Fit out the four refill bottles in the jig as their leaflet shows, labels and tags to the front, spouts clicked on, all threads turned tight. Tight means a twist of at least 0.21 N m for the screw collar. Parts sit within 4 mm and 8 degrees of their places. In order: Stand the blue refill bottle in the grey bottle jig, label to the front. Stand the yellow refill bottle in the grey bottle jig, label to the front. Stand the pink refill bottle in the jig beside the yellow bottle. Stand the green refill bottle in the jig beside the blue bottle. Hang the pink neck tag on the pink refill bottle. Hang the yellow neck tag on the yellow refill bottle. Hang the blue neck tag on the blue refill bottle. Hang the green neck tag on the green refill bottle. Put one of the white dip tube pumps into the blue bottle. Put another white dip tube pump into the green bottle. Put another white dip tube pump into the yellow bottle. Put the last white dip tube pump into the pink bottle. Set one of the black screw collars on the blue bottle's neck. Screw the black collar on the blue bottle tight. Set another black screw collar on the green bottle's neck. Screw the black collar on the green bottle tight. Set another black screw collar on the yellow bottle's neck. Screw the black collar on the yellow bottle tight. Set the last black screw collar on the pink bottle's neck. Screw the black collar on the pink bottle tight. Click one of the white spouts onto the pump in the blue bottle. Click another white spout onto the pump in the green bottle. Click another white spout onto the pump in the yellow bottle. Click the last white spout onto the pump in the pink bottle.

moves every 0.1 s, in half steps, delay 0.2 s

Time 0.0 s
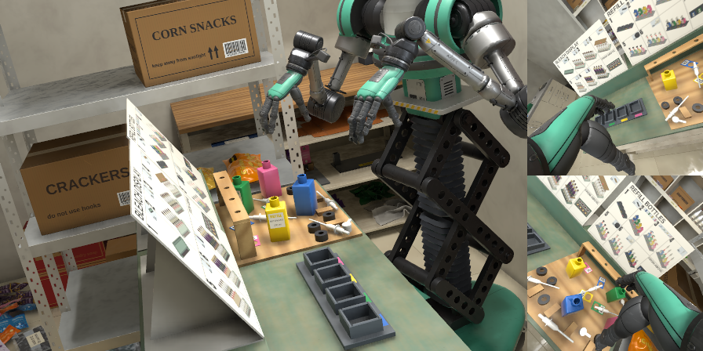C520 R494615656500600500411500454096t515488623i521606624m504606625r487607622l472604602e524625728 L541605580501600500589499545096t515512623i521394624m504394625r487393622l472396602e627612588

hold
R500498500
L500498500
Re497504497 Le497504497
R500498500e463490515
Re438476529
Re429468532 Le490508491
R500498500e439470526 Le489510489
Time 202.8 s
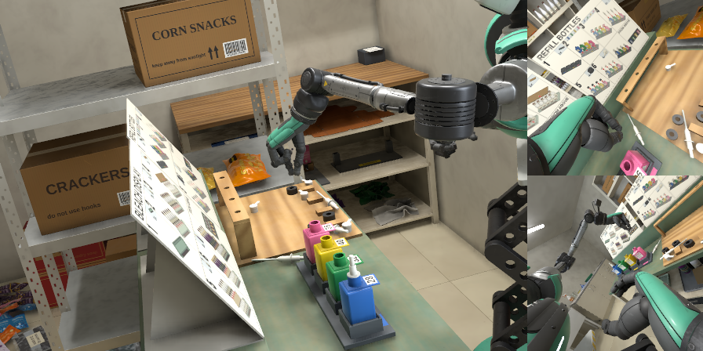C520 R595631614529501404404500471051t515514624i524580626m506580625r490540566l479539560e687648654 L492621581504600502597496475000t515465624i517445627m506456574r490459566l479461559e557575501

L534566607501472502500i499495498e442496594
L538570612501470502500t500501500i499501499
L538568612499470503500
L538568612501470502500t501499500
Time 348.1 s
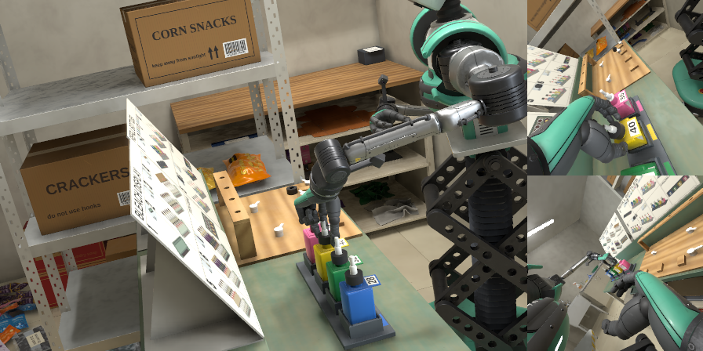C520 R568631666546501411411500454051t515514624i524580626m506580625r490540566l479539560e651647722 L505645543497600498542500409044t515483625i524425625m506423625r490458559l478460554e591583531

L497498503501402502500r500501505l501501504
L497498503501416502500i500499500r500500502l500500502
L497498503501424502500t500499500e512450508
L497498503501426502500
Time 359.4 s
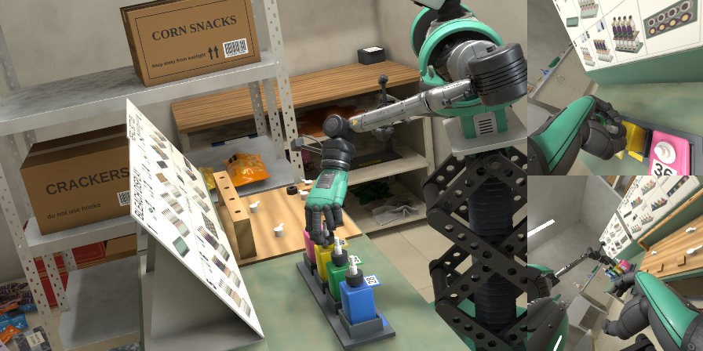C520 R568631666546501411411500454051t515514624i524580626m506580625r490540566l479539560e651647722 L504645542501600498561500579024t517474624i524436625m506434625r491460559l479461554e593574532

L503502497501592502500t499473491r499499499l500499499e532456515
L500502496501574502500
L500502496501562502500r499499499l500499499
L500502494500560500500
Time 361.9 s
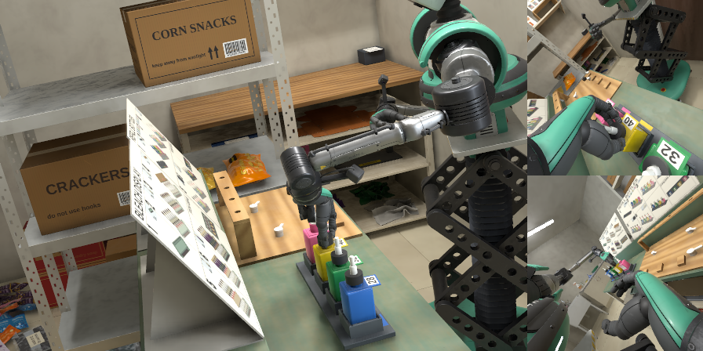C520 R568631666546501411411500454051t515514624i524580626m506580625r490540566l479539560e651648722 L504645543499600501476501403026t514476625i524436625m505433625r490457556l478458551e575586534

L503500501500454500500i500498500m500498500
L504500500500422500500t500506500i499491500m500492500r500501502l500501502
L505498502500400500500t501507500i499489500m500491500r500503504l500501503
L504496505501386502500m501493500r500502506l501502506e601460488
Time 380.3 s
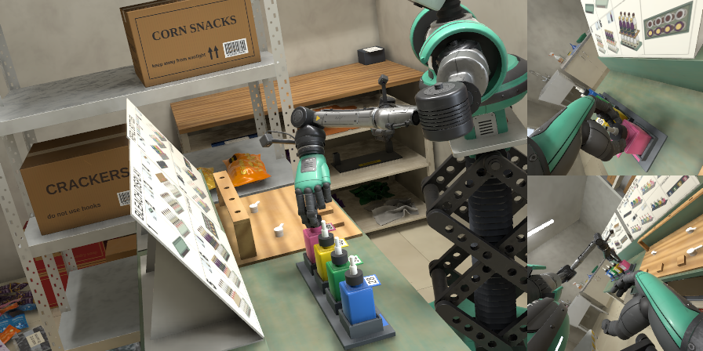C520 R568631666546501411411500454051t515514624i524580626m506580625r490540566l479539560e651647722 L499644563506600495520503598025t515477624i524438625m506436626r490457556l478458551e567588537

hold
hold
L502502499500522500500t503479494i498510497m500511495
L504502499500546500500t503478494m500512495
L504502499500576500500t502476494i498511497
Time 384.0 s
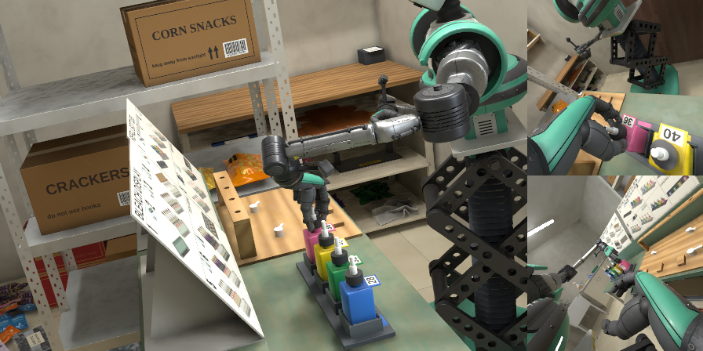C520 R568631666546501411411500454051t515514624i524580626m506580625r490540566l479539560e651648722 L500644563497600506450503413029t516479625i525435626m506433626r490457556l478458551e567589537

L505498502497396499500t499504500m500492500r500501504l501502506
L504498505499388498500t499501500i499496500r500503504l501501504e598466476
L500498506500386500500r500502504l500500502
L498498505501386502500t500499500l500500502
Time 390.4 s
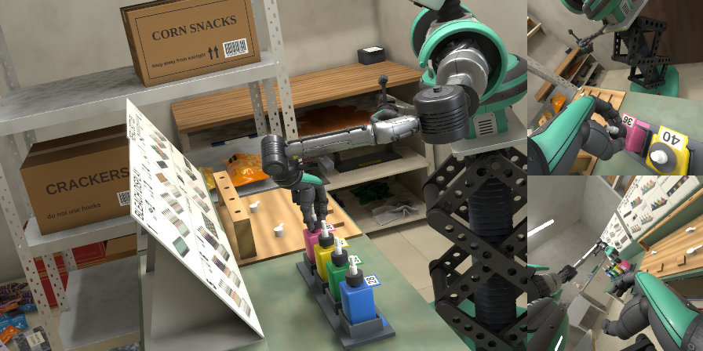C520 R568631666546501411411500454051t515514624i524580626m506580625r490540566l479539560e651647722 L500645563500600501454501411024t514474624i525436625m506435625r490457556l478458551e566589538

L499500498498506501500t501500500i500500501m500501500
L500502500500506500500t500501500i500499500m500499500
L500502500500502500500t500501500i500499500m500498500
L502502499500482500500t499501500i500498500m500498500
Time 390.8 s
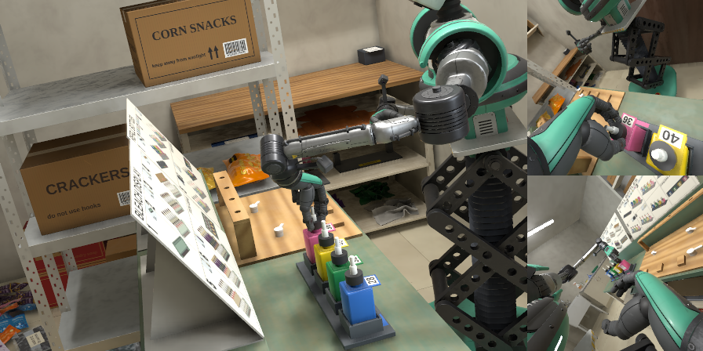C520 R568631666546501411411500454051t515514624i524580626m506580625r490540566l479539560e651647722 L500645563499600501451501413027t515477624i525434626m506434626r490457556l478458551e566590538

L504500499500456500500t499502500i500497500m500498500
L504500500500426500500t500507500i500491500m500491500r500502504l500501503
L505498502500404500500i499490500m500490500
L503498503501392502500i499493500m500493500r500502507l501502506
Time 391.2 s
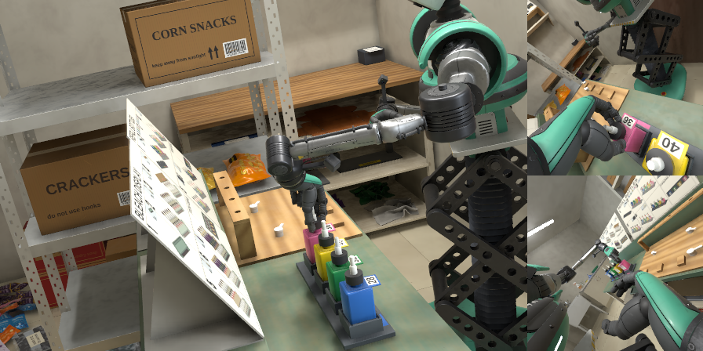C520 R568631666546501411411500454051t515514624i524580626m506580625r490540566l479539560e651647722 L500645563500600500476500403034t514479624i525430626m506429626r490457556l478459551e572587535

L501498504501388502500t501501500r500500504l500501503e598454481
L500498506501388502500r500500504
L498496507501390502500r500500502l500500502
L498496505501402502500r500500502
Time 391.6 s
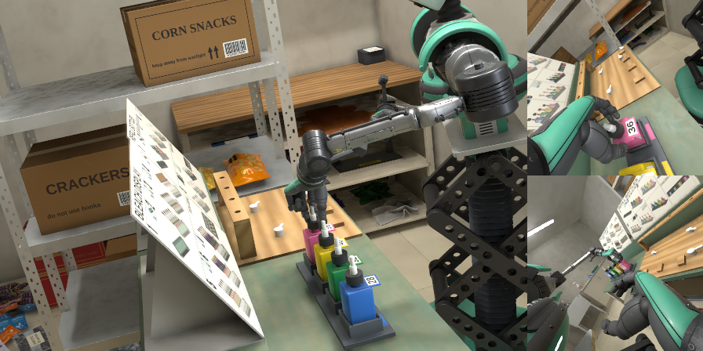C520 R568631666546501411411500454051t515514624i524580626m506580625r490540566l479539560e651647722 L500645563500600499541499409045t515484624i524423626m506422626r490459562l478460556e586580532

L497498503501418502500r500500502
L497498503501426502500l501500502
L500498504501430502500r500501501
L500498504501430502500r500501501e503488503
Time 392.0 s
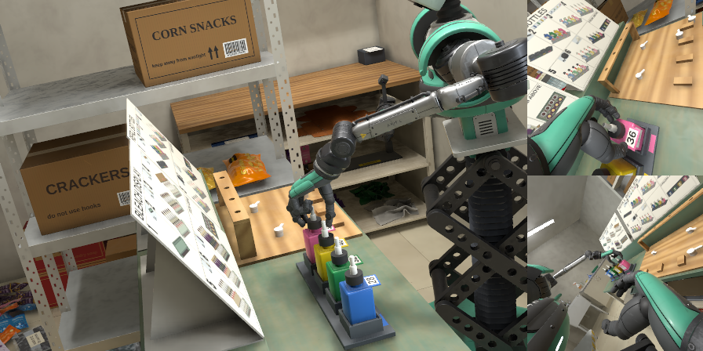C520 R568631666546501411411500454051t515514624i524580626m506580625r490540566l479539560e651648722 L500645564501600498591498458045t515483624i524423626m506422626r490459565l478460558e597570532

L497498503500428500500e500520496
L494498502500414500500e486542493
L493498498498400501500
L493498498498390501500
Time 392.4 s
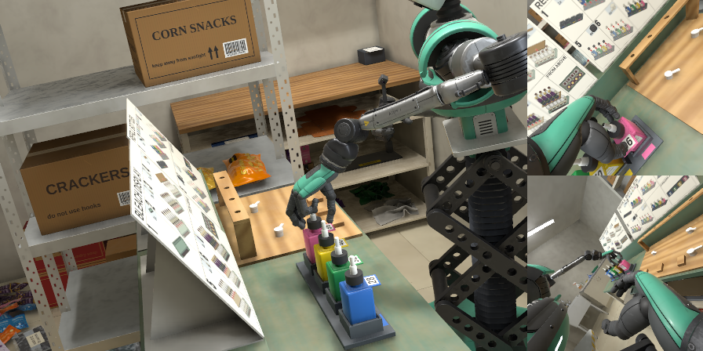C520 R568631666546501411411500454051t515514624i524580626m506580625r490540566l479539560e651647722 L500645564501600499600499501045t515483624i524423626m506422626r490460566l479461559e598570532

L493498498498388501500
L495498498498388501500
L498500494497388499500
L500500496499404498500
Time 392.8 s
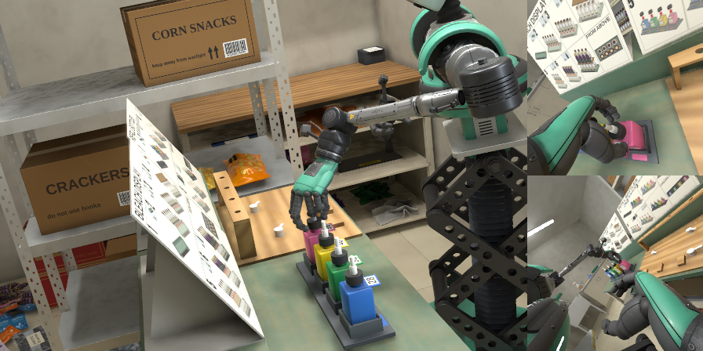C520 R568631666546501411411500454051t515514624i524580626m506580625r490540566l479539560e651648722 L499645564500600499573500569045t515483624i524423626m506422626r490460566l479461559e588579532

L504500499499428498500
L504498500499458496500e461516515
L503500501499482496500
hold
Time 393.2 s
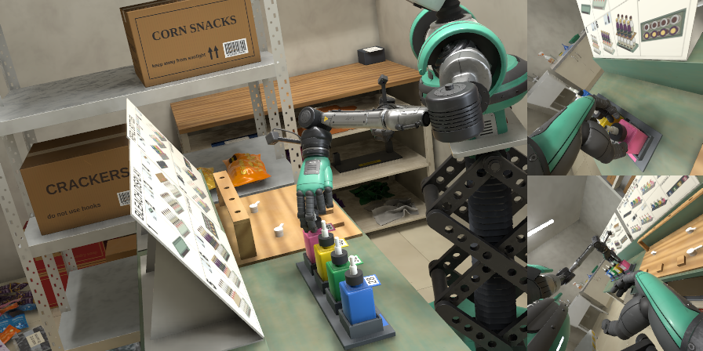C520 R568631666546501411411500454051t515514624i524580626m506580625r490540566l479539560e651648722 L499644563500600499521501598045t515483624i524423626m506422626r490460566l479461559e572589535

hold
hold
L501498502500498500500t500495500i500505500m500505500
L501498502502494499500i500506500m500506500
Lt500495500i500506500m500506500
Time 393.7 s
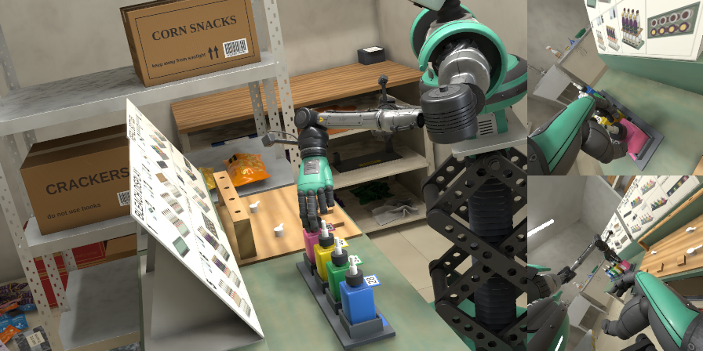C520 R568631666546501411411500454051t515514624i524580626m506580625r490540566l479539560e651647722 L499645563501600499517501599043t515482624i524424626m506423626r490460566l479461559e569589536

Lt500496500i500506500m500506500
L500500500t500496500i500506500m500506500
Lt500496500i500506500m500506500
Lt500496500i500506500
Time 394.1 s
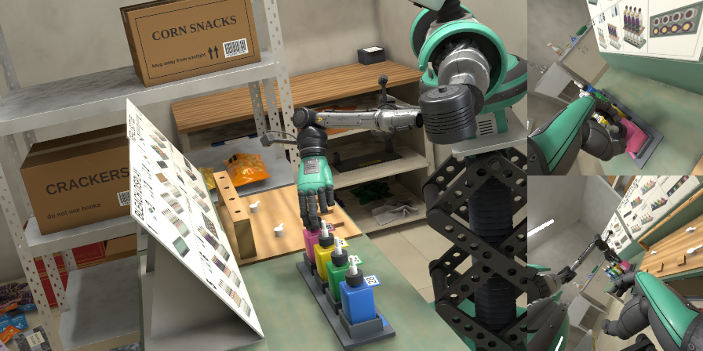C520 R568631666546501411411500454051t515514624i524580626m506580625r490540566l479539560e651647722 L499644563502600500515500599031t515477624i524432626m506430626r490460566l479461559e569589536

Lt500499500i500502500m500502499
Lt501488497i499506498m500506497r500500498l500500499
Lt502476493i498510496m499511495r500500497l500500497
Lt503469489i498514495m499515494
L500500500r500500497
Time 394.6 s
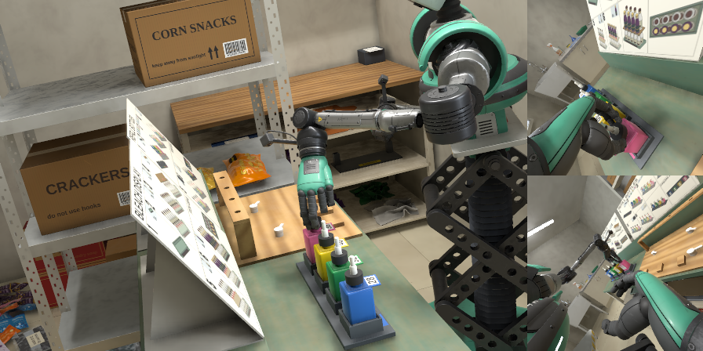C520 R568631666546501411411500454051t515514624i524580626m506580625r490540566l479539560e651648722 L499644563502600500515500599026t515476625i524436626m506434625r490460565l479460559e569589536

L500502500i498515495m500515494r500500497l501499498
L500502500500504500500l501499498
L502502499500522500500r500500497l501499498
L504502499500544500500l500500498
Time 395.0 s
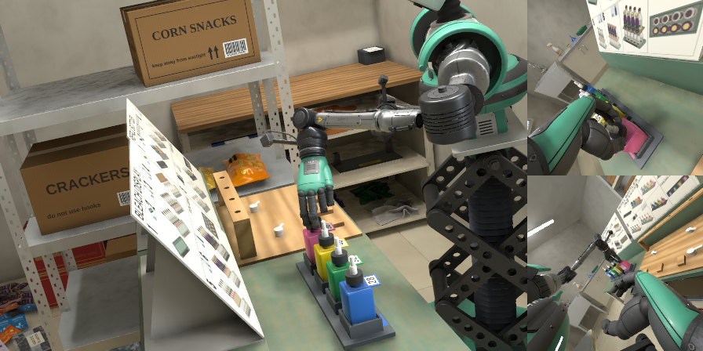C520 R568631666546501411411500454051t515514624i524580626m506580625r490540566l479539560e651647722 L499645563502600500515500599024t515474624i524436625m506434625r490460562l479460556e569589537

L504502499500574500500r500499497l500500498
L504502499500596500500
L504502499500608500500r500499498l500499498
L504504499502612499500
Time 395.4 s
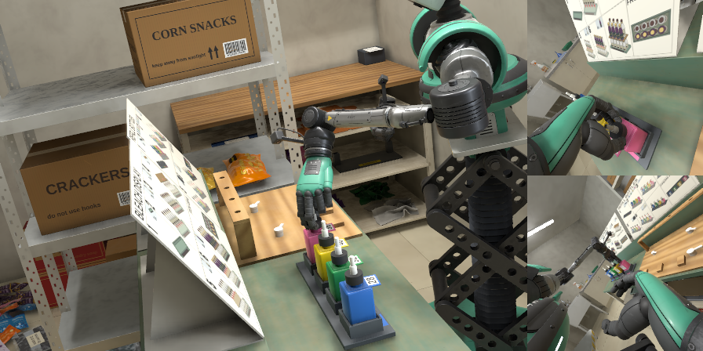C520 R568631666546501411411500454051t515514624i524580626m506580625r490540566l479539560e651647722 L499645563502600499550500587024t516474624i524436625m506434625r490460559l479459553e580583533

L504504499503612501500e588456495
L504504499503610501500t501471490r499499499e565460502
L503504497503596501500e537456507
L500504496503582501500
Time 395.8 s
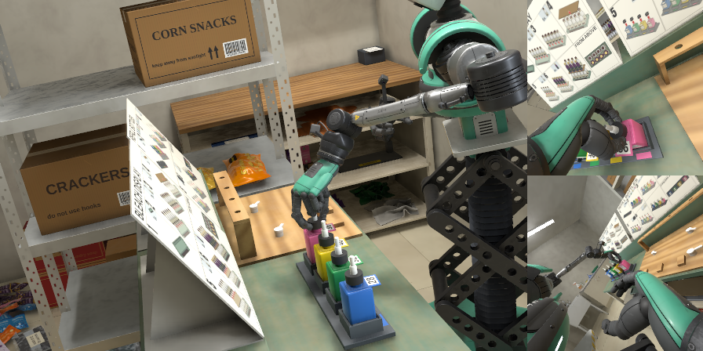C520 R568631666546501411411500454051t515514624i524580626m506580625r490540566l479539560e651647722 L499645563502600498593499537024t516474624i524436625m506434625r490459557l479459552e593575531

L499504496503572501500r500498499
L498504494500570500500
L500504494500570500500
L500504496502572499500
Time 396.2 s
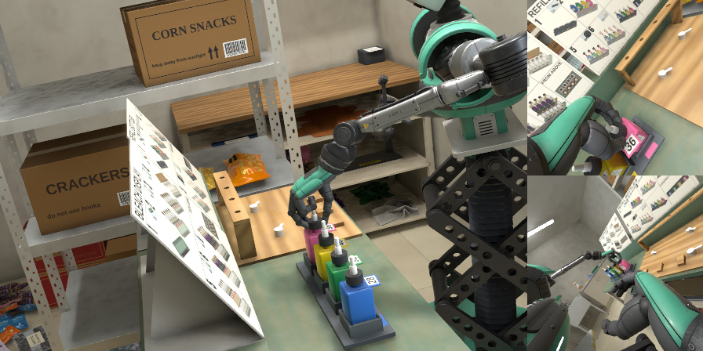C520 R568631666546501411411500454051t515514624i524580626m506580625r490540566l479539560e651648722 L499645563501600499596499471024t516474624i524436625m506434625r490457556l478458551e598570532

L499504498502584499500
L498504501502596499500
L498504501502606499500
L497504499502610499500
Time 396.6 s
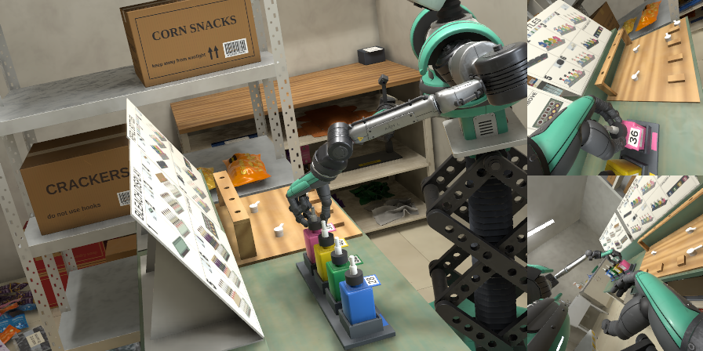C520 R568631666546501411411500454051t515514624i524580626m506580625r490540566l479539560e651648722 L499645563500600499567499426024t516474624i524436625m506434625r490457556l478459551e592577531

L497504499500612500500
L500504500499612498500
L502502499499596498500
L501502497499576498500
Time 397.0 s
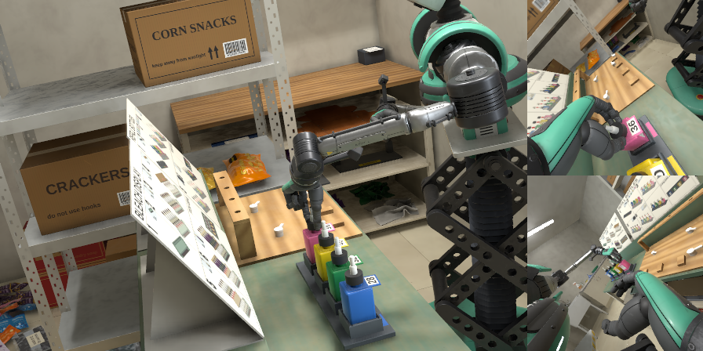C520 R568631666546501411411500454051t515514624i524580626m506580625r490540566l479539560e651648722 L499645563498600500507500400024t516474624i524436625m506434625r490457556l478459551e579584533

L501502497499546498500
hold
hold
hold
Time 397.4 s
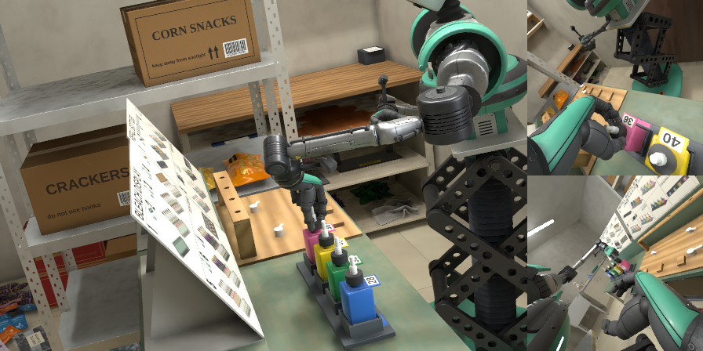C520 R568631666546501411411500454051t515514624i524580626m506580625r490540566l479539560e651648722 L499645563499600501455501410024t516474624i524436625m506434625r490457556l478459551e567590537

L500502500499504498500t500481494i498510497m500510497
L500502500499506498500t500495499i500502499m500502499
L499502498500506500500t500501500i500499500m500499500
L499502498500502500500t500501500i500499500m500499500
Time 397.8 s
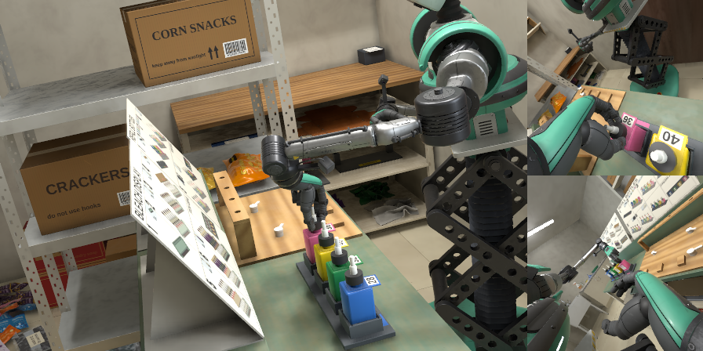C520 R568631666546501411411500454051t515514624i524580626m506580625r490540566l479539560e651648722 L500645563499600501452501412024t516474624i524436625m507434625r490457556l478459551e566591538

L502502499500482500500t500502500i500498500m500499500
L504502500499456498500t500502500i500498500m500498500
L506500500498426501500t500506500i500492500m500493500r500501502l500501502
L505498502498402501500t500508500i499490500m500489500r500500504l500501504
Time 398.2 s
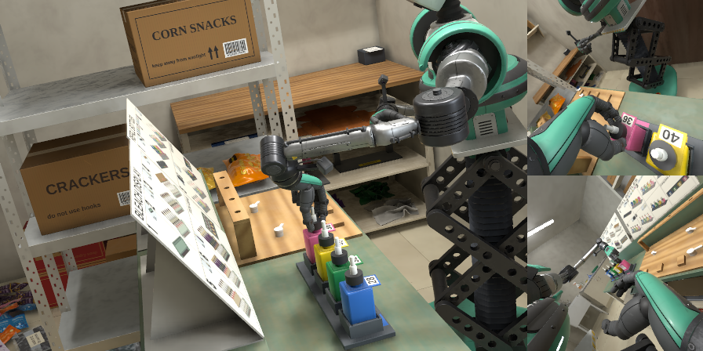C520 R568631666546501411411500454051t515514624i524580626m506580625r490540566l479539560e651648722 L499645563499600501454501411028t516476624i525434625m506432626r490457556l478459551e567590537

L503498503500390500500t500506500m500493500r500501504l500501503
L502498506501388502500t499502500r500503504l501501505
L500498504501386502500i500499500m500501500r500503504e584452490
L500496504501388502500r500501504l501501504
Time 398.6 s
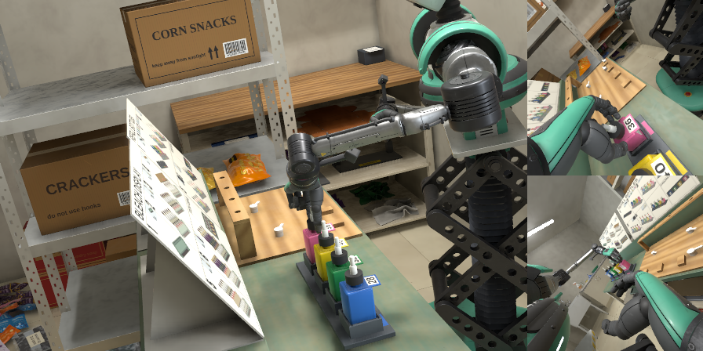C520 R568631666546501411411500454051t515514624i524580626m506580625r490540566l479539560e651648722 L500646563500600499523499403046t516484624i524423625m506422626r490458560l478460555e585580532

L498496505501402504500r500499503l500500502e549444504
L500498504501420502500r500500502
L498498505501428502500r500500502l500500501e508434514
L497498503501432502500
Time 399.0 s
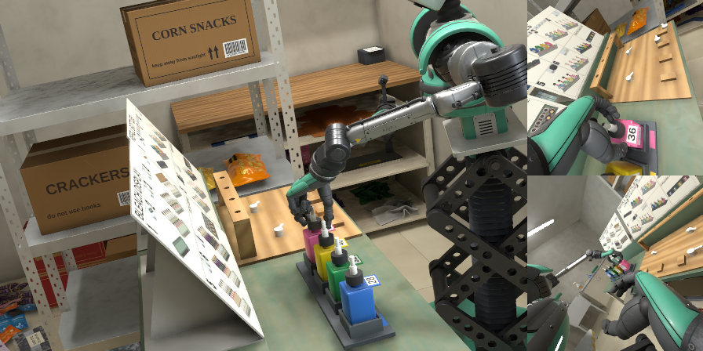C520 R568631666546501411411500454051t515514624i524580626m506580625r490540566l479539560e651647722 L500646563501600498578498437045t515483624i524423625m506423626r490460564l479461559e595573532

L498500505500436500500
L497498503502436499500
L498500501500430500500
L497500499499414503500
